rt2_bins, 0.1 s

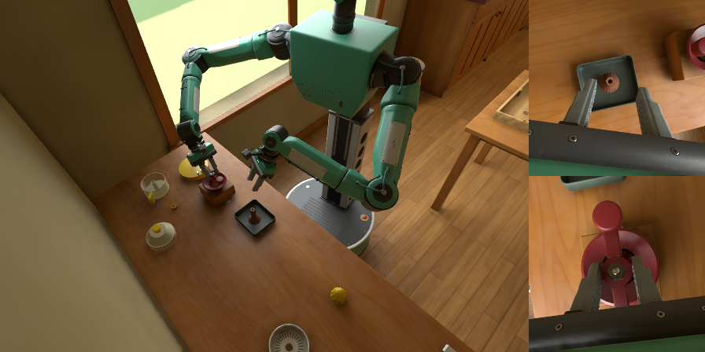R 563 -271 134, 6 45 -89, 99 -14 0, 34. L 553 -35 230, 41 -24 -88, -50 -86 0, 46. Base. Camera 1056 524 1126, -47 -46 -76, -63 77 -8

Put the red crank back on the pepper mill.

0 128 128 127 128 128 128 208 128 128 128 128 128 128 149 128 128 128
